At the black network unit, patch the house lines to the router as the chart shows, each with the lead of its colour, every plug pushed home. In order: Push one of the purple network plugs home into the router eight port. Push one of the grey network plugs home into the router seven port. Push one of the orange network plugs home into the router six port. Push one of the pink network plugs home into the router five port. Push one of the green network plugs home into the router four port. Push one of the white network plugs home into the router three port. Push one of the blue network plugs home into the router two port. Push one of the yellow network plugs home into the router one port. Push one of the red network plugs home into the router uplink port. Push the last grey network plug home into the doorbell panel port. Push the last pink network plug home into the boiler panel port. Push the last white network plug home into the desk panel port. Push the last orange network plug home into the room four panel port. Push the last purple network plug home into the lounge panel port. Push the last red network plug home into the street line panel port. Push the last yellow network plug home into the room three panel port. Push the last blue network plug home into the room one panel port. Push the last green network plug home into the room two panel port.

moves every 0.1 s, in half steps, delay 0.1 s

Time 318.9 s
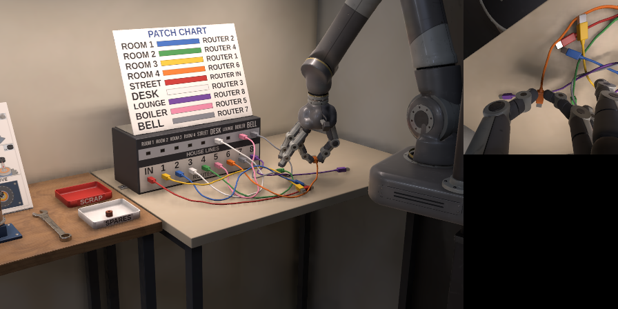C518 R563633674502599517400504492008t500483675i530605672m500514678r470597675e606491614

R472432463i500498501
R460444457
R450456454
R443468451498496499500i500498501r500499500
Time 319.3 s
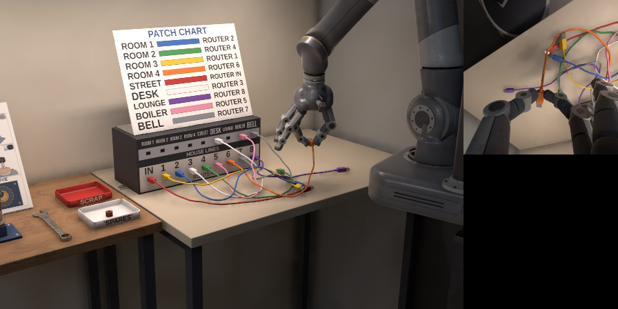C518 R557618666502599517400504492008t500483675i530602673m500514678r470595676e612488602

R436476451498490499500
R433484454500486500500
R431490455499482502500i500498501
R429492459497480501500
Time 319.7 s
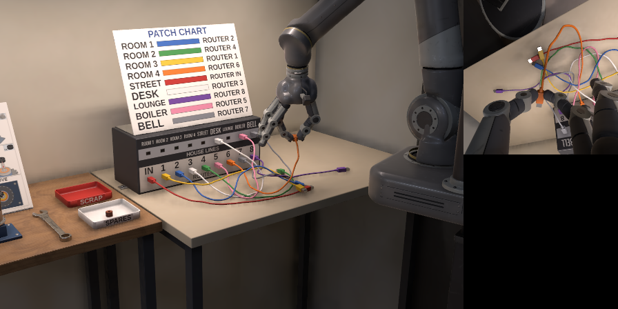C518 R543612655502599517401504486008t500483675i530601674m500514678r470594676e610488600

R429496461497480501500
R426502464499480502500
R424504468499478502500
R423506472497478501500
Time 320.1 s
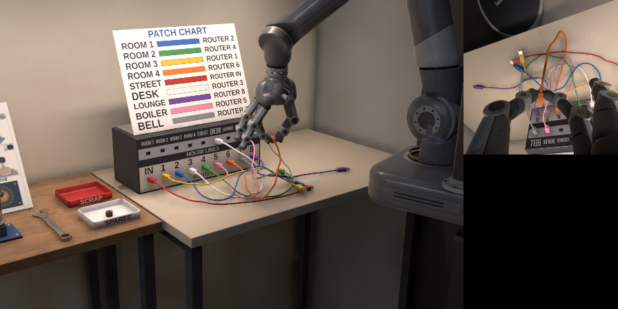C518 R527611647499599516404503471008t500483675i530599675m500514678r470594676e604489603

R421510477497480501500
R418512485499480502500e451522538
R418512491499478502500
R422514505499476502500
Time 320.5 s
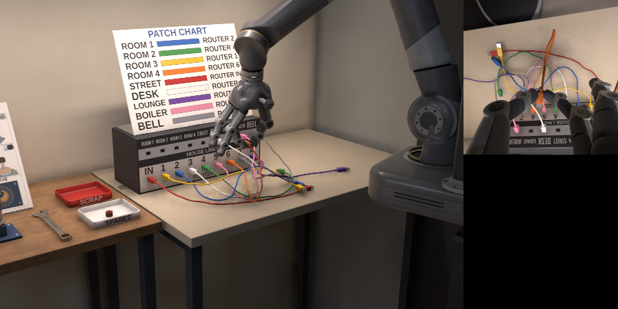C518 R509613642496599515411503455008t500483675i530599675m500514678r470594676e593493610

R423518516499476502500
R425520529499476502500
R430520540499474502500
R434516545499480504500
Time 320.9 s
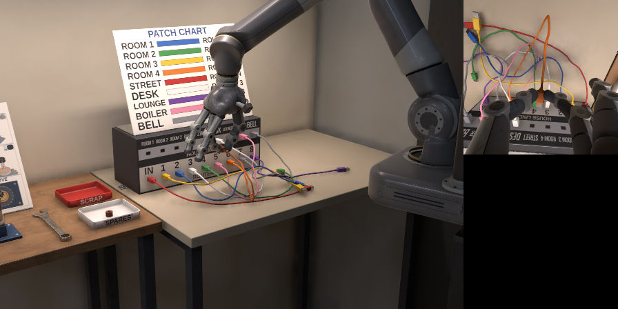C518 R492617645494599513420503440008t500483675i530599675m500514678r470594676e581501619

R439512549499490502500
R452508543
R465506535
R482502523
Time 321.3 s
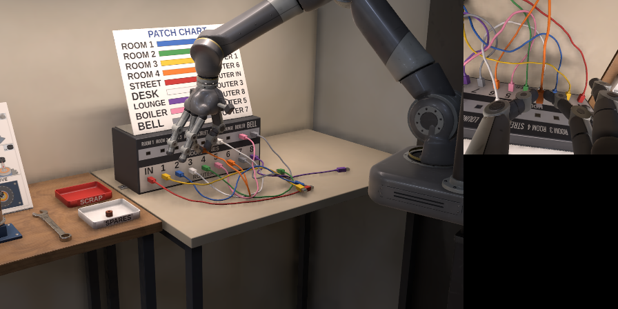C518 R479620655493599511426502432008t500483675i530599675m500514678r470594676e571510627

R494498513
R498498506
hold
hold
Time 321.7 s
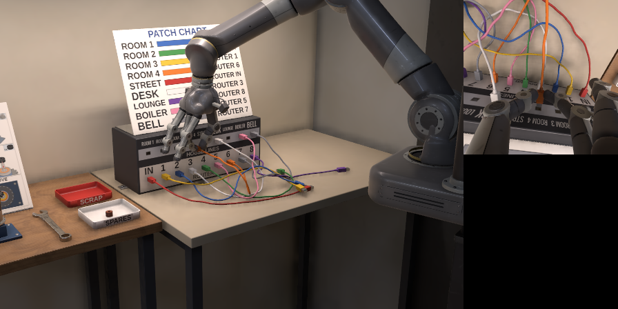C518 R476620659492599511426502433008t500483675i530599675m500514678r470594676e569513629

R500500500499500502500
hold
hold
hold
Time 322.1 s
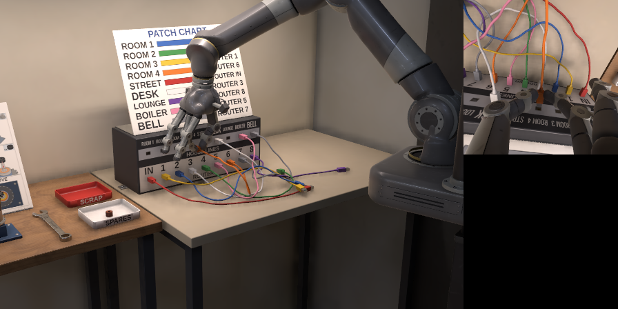C518 R476621659491599511426501433008t500483675i530599675m500514678r470594676e570512629

R497498503498502499500
R496496507496504499500
R496498507496502499500
R496498505
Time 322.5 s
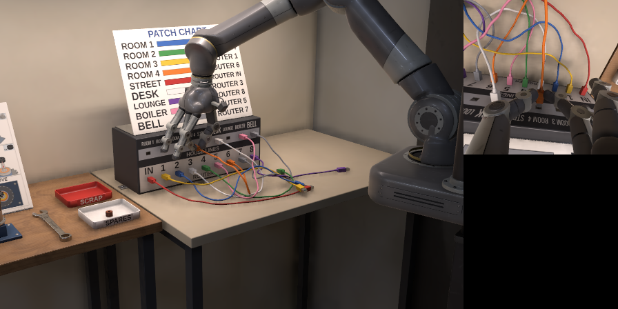C518 R475620660492599510425500434008t500483675i530599675m500514678r470594676e569513630

R497500503
R496500505
R496500507
R497500508504496501500
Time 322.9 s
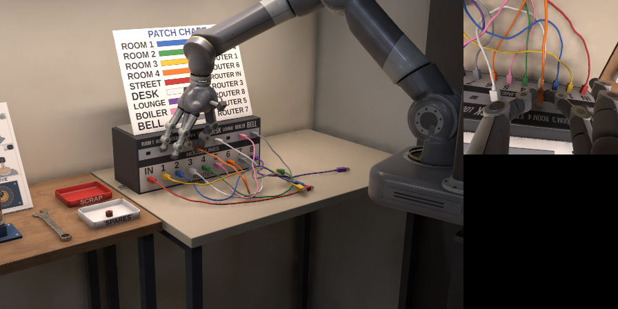C518 R474620660492599509425500434008t500483675i530599675m500514678r470594676e568514631

R497500509505494504500
R494500511503496503500
hold
R496500507502498501500
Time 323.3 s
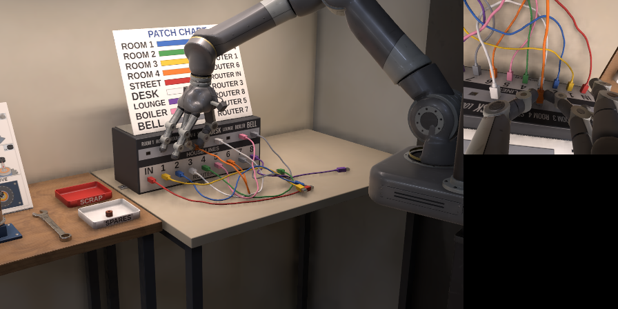C518 R474620661491599511427500432008t500483675i530599675m500515678r470594676e569514631

hold
R496500505
R499500502500500500500
R499500502
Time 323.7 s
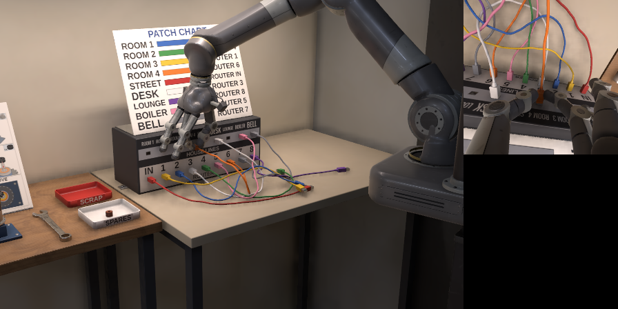C518 R474620661491599511428501431008t500483675i530599675m500514678r470594676e569514631

hold
hold
R500500500
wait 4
R499500504502500501500t500514494i500499500m500477489
R496500505503500503500t500501499i500499500m500497499
R497500503505500504500t500499500i500501500m500501500
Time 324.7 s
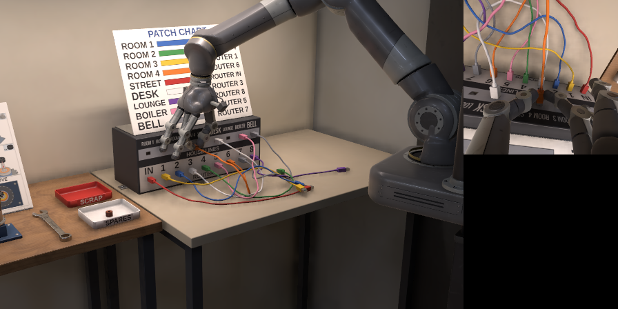C518 R474620662491599511428501431008t500483675i530599675m500515678r470594676e569514630

R499500502503502503500t500498500i500501500m500502500
R504502493501504504500t500497500m500503500
R511504480500508506500t500497500
R515504475500508506500t500497500i500501499m500503500r500502499
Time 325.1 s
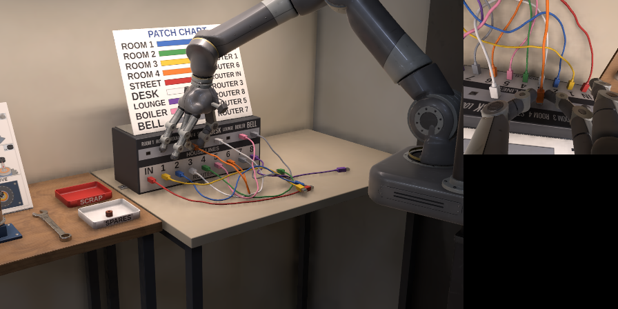C518 R474620661488598513426500432014t500480676i530600675m500517679r470594676e570512629

R512504477500508506500t500504500i500525482m500495499r500530481
R507504485r500530481
Rm500494500
Rt500505500m500495500
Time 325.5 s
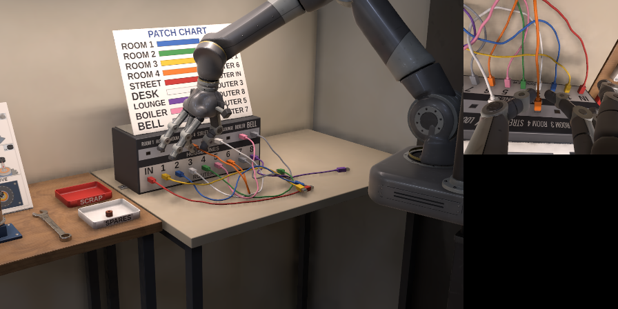C518 R476621657484598514423497436012t500481676i530616664m500516678r470616664e573509627

Rt500505500m500496500
R499498502t500505500m500495500
R497498503t500505500m500495500
Rt500505500m500495500
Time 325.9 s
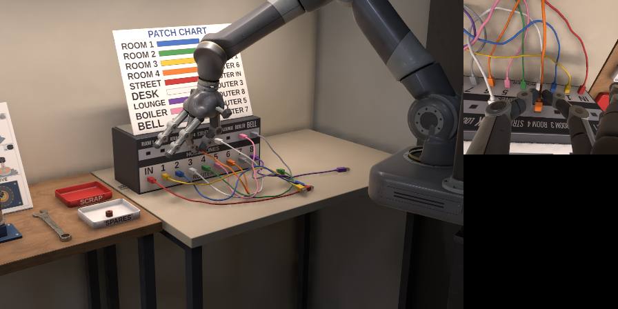C518 R476621657485598514423497436003t500485676i530624657m500511678r470624657e573509627

R499500502t500506500m500494500
Rt500503499m500497499
Rt500514494i500497503m500480491r500497503
Rt500525487i500493506m500464479r500494505
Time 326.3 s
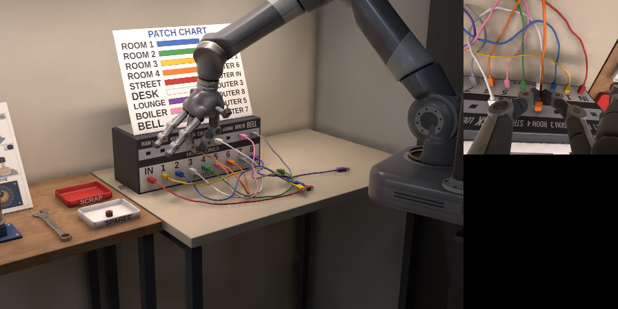C518 R476621657485598514423497436001t500486678i530624657m500510680r470624657e573509627

R496500505t500535479m500451465r500493506
R492500510t500537478i500492506m500449462r500492506
R491500514i500492506r500492506
R487500519i500492506r500492506
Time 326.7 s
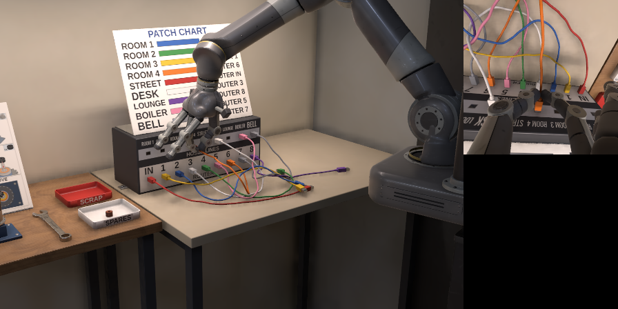C518 R476621657485598514423497436000t500487677i530617663m500509679r470618663e572510627

R486500523i500492505r500492505
R485498526i500492505r500492505
R483498532i500492505r500492505
R480498535503500503500i500492505r500492505
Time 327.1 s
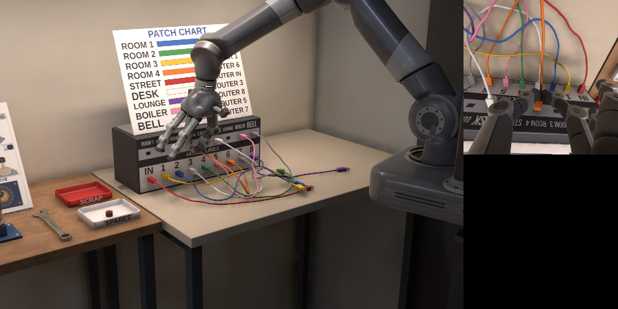C518 R475621657486598513423497436000t500487677i530608670m500510679r470608669e571511628

R486498529i500492504r500492505
R496498518i500495502r500493503
R501500511i500497501r500496502
R504500506i500496502
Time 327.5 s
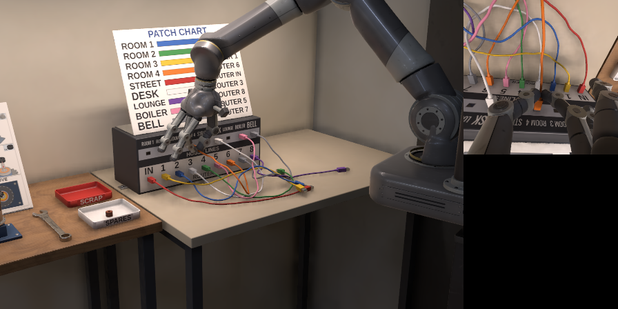C518 R475621657485598513423497436000t500487677i530598675m500510679r470599675e571511628

R503498503r500497501
Rr500497501
hold
hold
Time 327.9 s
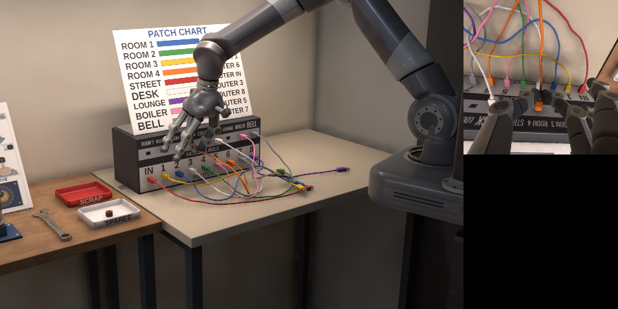C518 R476621657485598514423497436000t500487677i530595677m500509679r470594676e572509627

R496500507
R492500510
R489500515
R487500521
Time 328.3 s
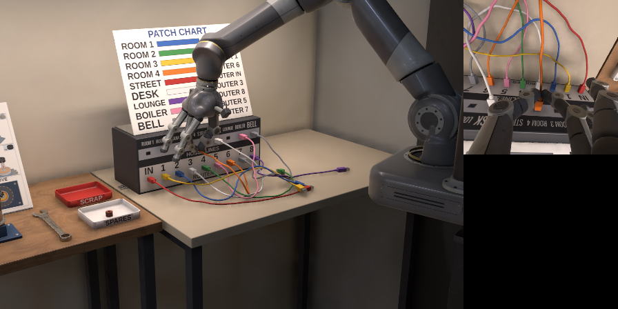C518 R475621657485598514423497436000t500487677i530594677m500509679r470594676e572510627

R485500526
R482498530
R480498533
R476498538
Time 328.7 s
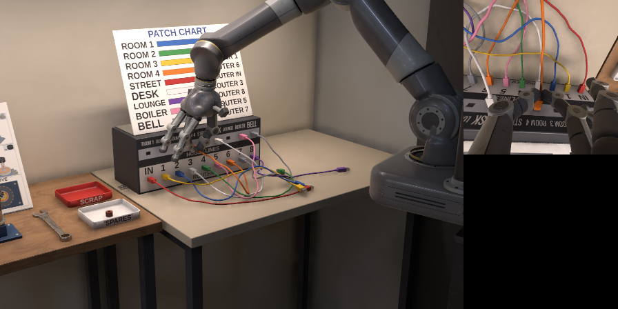C518 R475621658486598512423497436000t500487677i530594677m500510679r470594676e571511628

R475498542
hold
R487498527
R498500512
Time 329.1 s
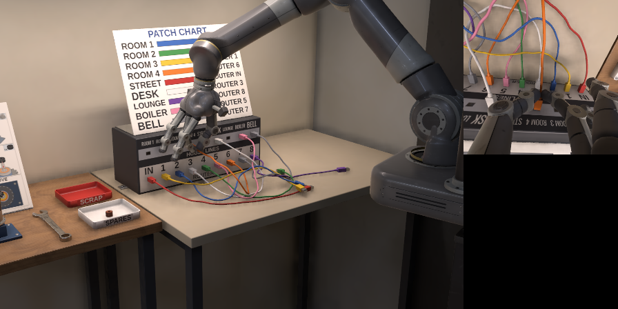C518 R475621659486598512423497437000t500487677i530594677m500510679r470594676e570512629

R503500499
R504500495
R503500499
hold
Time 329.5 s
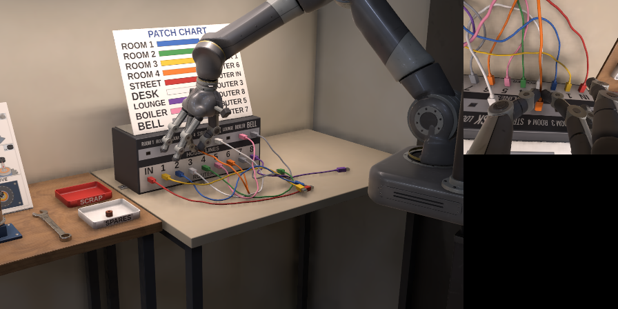C518 R476621658485598514423497437000t500487677i530594677m500509679r470594676e572510627

R498500499
hold
hold
R501500498
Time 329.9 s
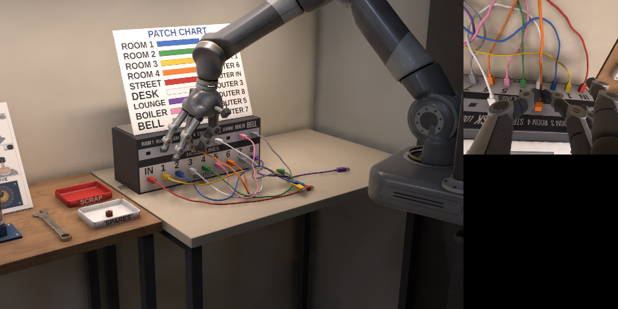C518 R475621658484598514423497436000t500487677i530594677m500509679r470594676e572509627

R502500501t500535479i500501499m500450464r500501500
R500500500t500524486i500509495m500463476r500509495
R503496499t500505495i500517491m500489492r500520489
R515488492t500493499i500522487m500507499r500522487
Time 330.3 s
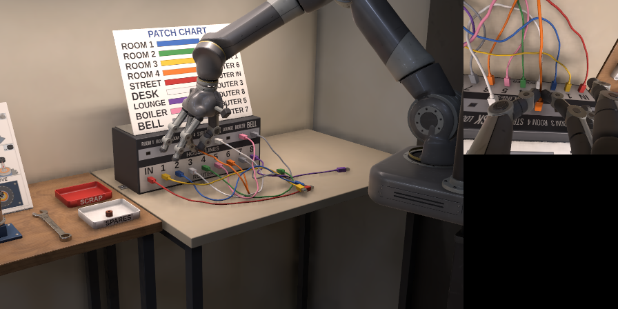C518 R476621658484598514423497436000t500487677i530598674m500509679r470598674e572509627

R531480489t500492499i500520487m500510499r500520487
R556482490498502499500t500491500i500514489m500511500r500513489
R576488500497504497500t500495501i500509492m500507501r500508493
R588500509m500502501
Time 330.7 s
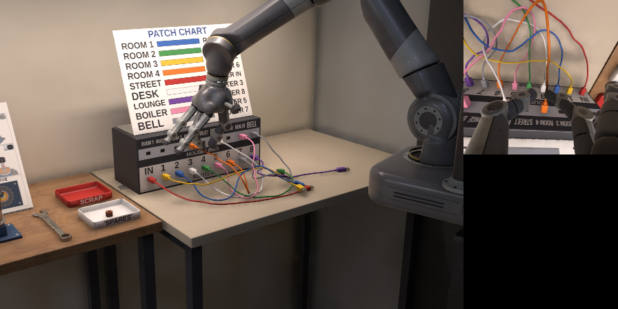C518 R485618656485598514422497437016t500479675i530621660m500519677r470621660e578505625

R595506513497502497500
R597510514496504499500t500501500
R596514516m500499500
R595518518497502497500
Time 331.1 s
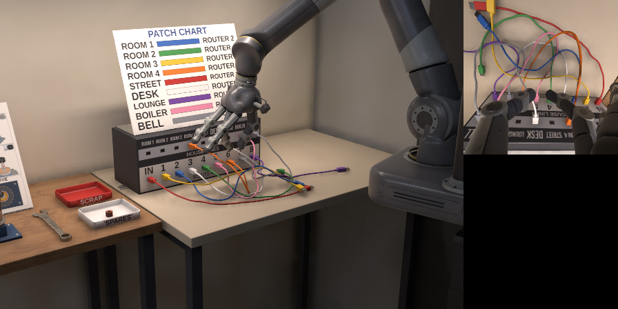C518 R505619658486598512421496439018t500479676i530624657m500519678r470625657e591498621

R595518518
R595520518497502497500
R594520517497504497500
R588524515
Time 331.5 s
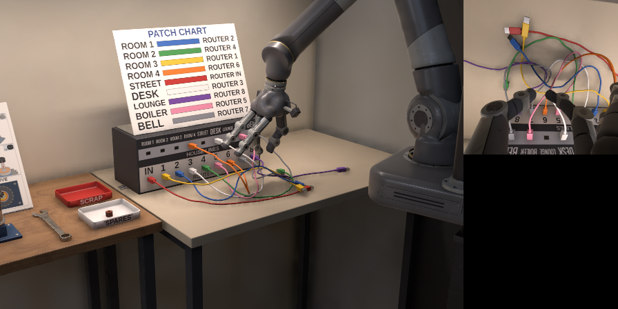C518 R527624662487599510420496440017t500479676i530625657m500519678r470625657e601493618

R580526514499502497500
R562524510499502497500
R544524508499502497500
R528522505
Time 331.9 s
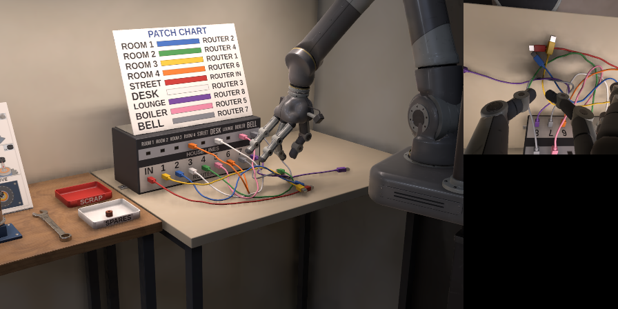C518 R543629664488599509419496441017t500479676i530625657m500519678r470625657e607491616

R514518503
R506512502
R502506501
hold
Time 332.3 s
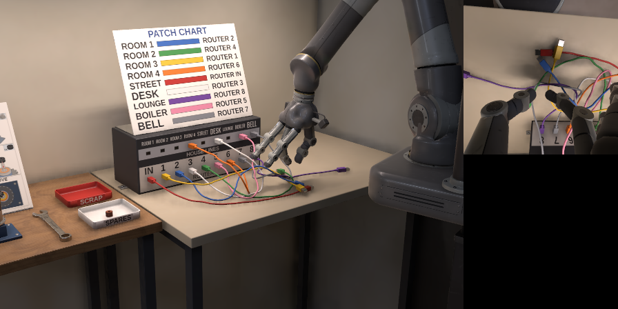C518 R546633665489599509419496442017t500479676i530625657m500519678r470625657e607492617

hold
R500498500500502500500t500499500
R503488503500510500500t500498500m500502500
R508478507500520500500
R521478513499538497500
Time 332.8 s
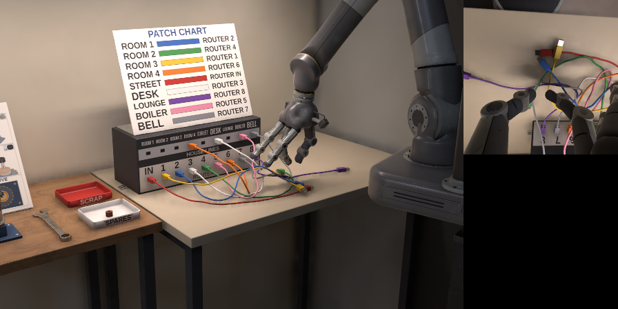C518 R546632665489599510417496444017t500478676i530625657m500519678r470625657e607492617

R531484521499552497500
R539492528499558497500
R546498532497562497500
R549502538496562499500
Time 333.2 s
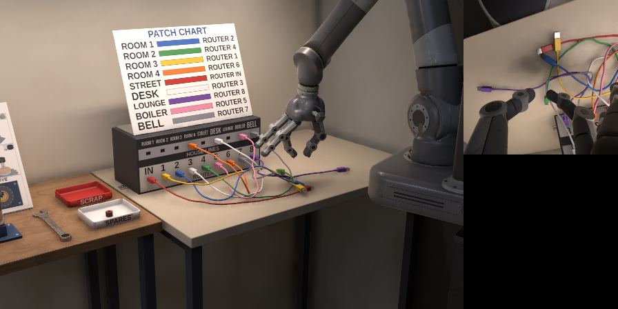C518 R552628670494599512403497477020t500477676i530625657m500521678r470625657e608491613

R552506539498562499500
R554508539499562497500
R554510539499562497500
R554512539498562499500
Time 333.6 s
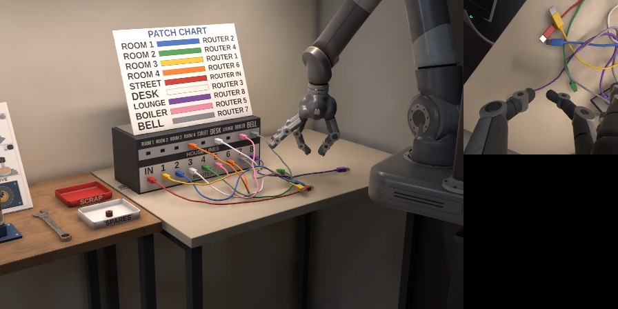C518 R564629678501599511403498526020t500477676i530625657m500521678r470625657e608491616

R554514539498560499500
R554516539498562499500
R549518538498560499500
R540520531498552499500
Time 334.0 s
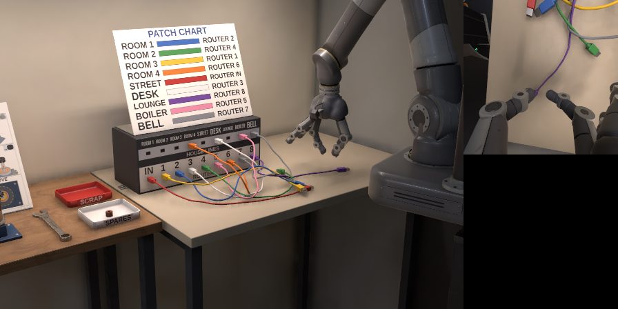C518 R576632687505600507427499568020t500477676i530625657m500521678r470625657e607493622

R530520523498540499500
R519522513500522500500
R511520506
R506514502
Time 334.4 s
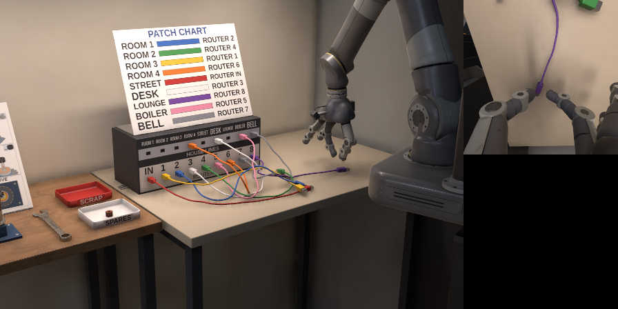C518 R584637692507600503451501587020t500477676i530625657m500521678r470625657e606496628

R501506503500500500500
Re507500504
R500500500
hold
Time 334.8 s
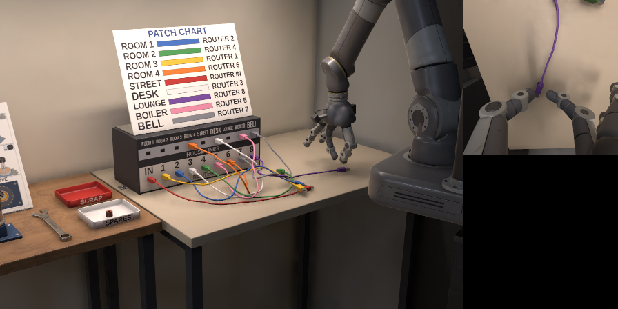C518 R584639692507600503451500587020t500477676i530625657m500521678r470625657e606497629

hold
R500502500500504500500
R502506501502510501500
R501516503502512501500
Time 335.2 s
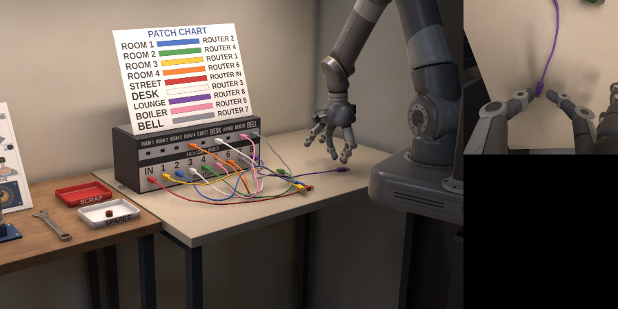C518 R584639692507600503452500588020t500477676i530625657m500521678r470625657e606497630

R501526503500512500500
R501530503
R500530500
R501524498
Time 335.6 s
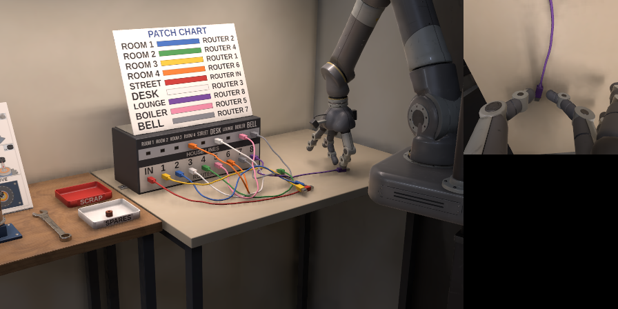C518 R585644693507600503459500591020t500477676i530625657m500521678r470625657e604499633

R500516500
R500508500
hold
Rt500504500m500495500
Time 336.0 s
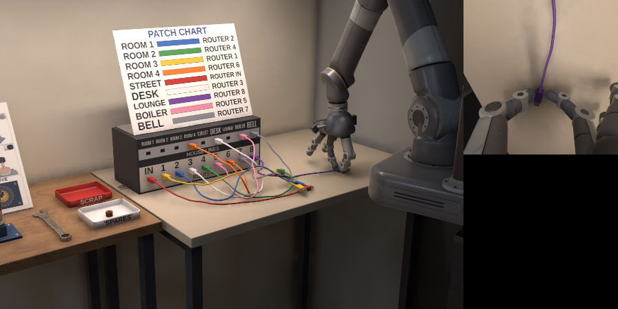C518 R585647693507600503459500591020t500477676i530625657m500521678r470625657e603500635

hold
Rm500495500
Rt500505500m500495500
Rt500505500m500495500
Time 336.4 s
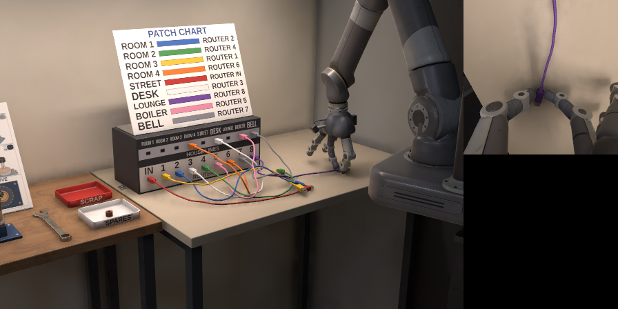C518 R585647692507600503459500591015t500479676i530625657m500517678r470625657e603500635

Rm500494500
Rt500503499i500499501m500496498
Rt500507497i500496504m500489495r500495505
Rt500511495i500493506m500484492r500493506
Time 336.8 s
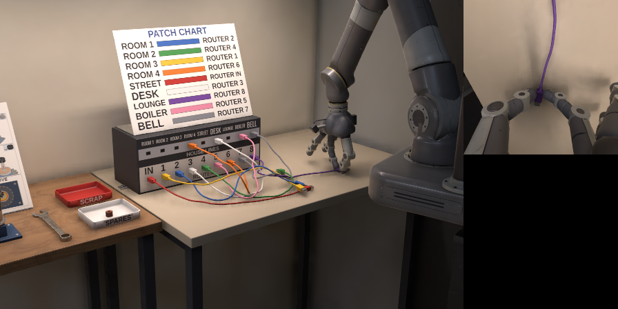C518 R585647692507600503459500591012t500479676i530624657m500514679r470625657e603500635

Rt500512495i500493506m500484492r500493506
R499500502i500492506m500484493r500492506
R499486502i500492506r500492506
R500472500t500512496i500492506r500492506
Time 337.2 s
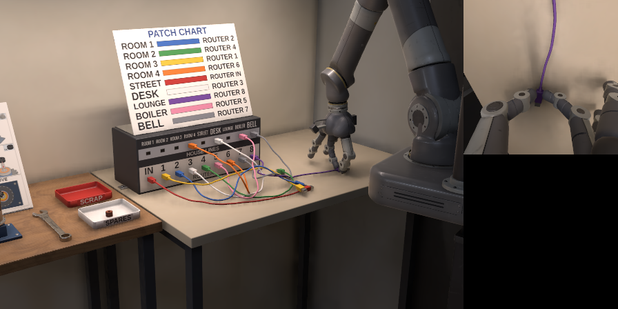C518 R585647693507600503459500591010t500480675i530616664m500513677r470616664e603500635

R498464499i500492505r500492505
R500472500i500492505r500492505
R500488500i500492505r500492505
R500498500i500492505r500492505
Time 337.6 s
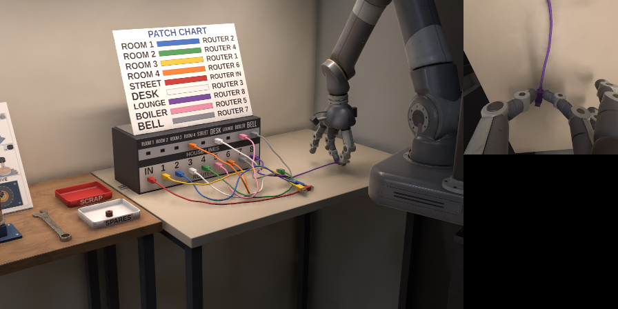C518 R585641693507600504459500591009t500480675i530606670m500513677r470606671e605497631

Ri500492504
hold
R499490496t500518493i500498501m500475488r500501499
R500472487t500525488i500499500m500465480
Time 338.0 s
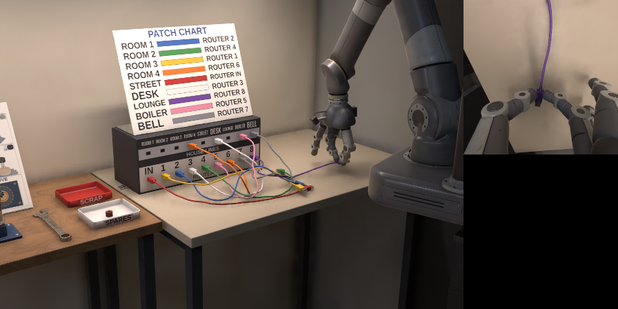C518 R585641692507600503459500591009t500480675i530598675m500513677r470600675e605497631

R498460480500492500500t500525488i500498501m500464480r500501499
R496460480500478500500t500525488m500464479r500498501
R494462479500468500500i500498501r500496502
R491462476498464499500
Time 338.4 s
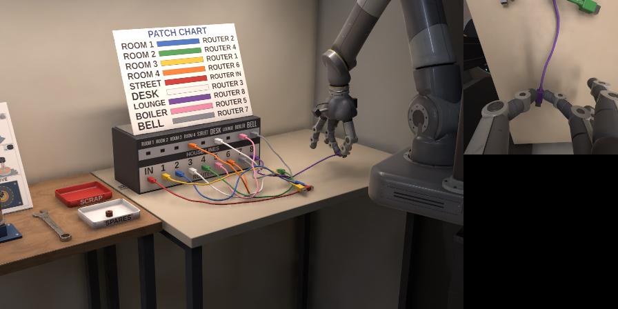C518 R584633689507600505449499586008t500482675i530596676m500513677r470600674e608494623

R487460470498464499500
R483460469498466499500
R477462467498466499500i500499500r500498501
R472464463500464500500
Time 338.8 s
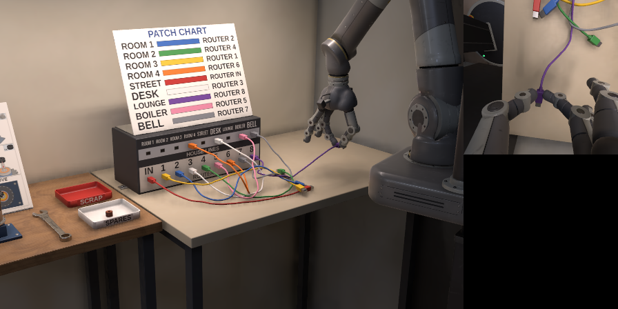C518 R581624682506600506428500569008t500482675i530595676m500513677r470598675e612490614

R467468459500464500500
R462472457499464497500
R457474460499464497500
R453478459498466499500
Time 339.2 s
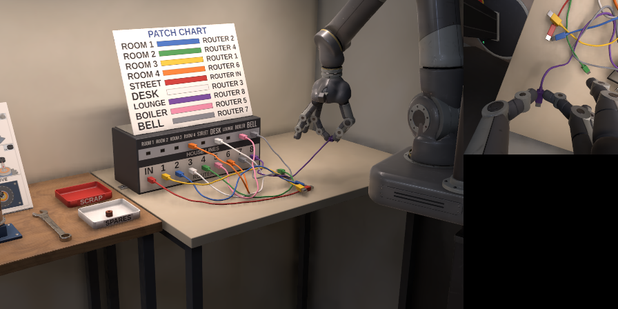C518 R573617673505600507411501546008t500482675i530594676m500513677r470596676e614488604

R449480457497466501500
R446484461500464500500
R442488466500464500500
R438490464498464499500
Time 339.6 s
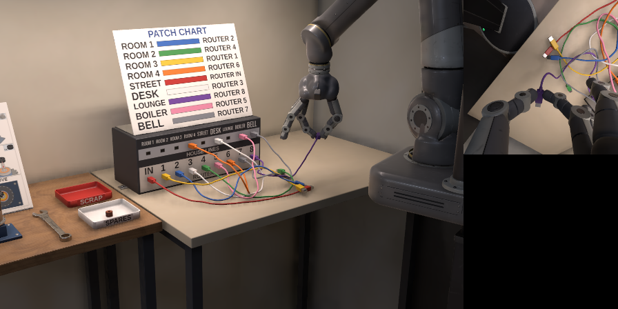C518 R561613664503600509402501520008t500482675i530594676m500513677r470596676e614487599

R437494468498466499500
R436498472500466500500
R434500478500464500500
R432504481499464502500
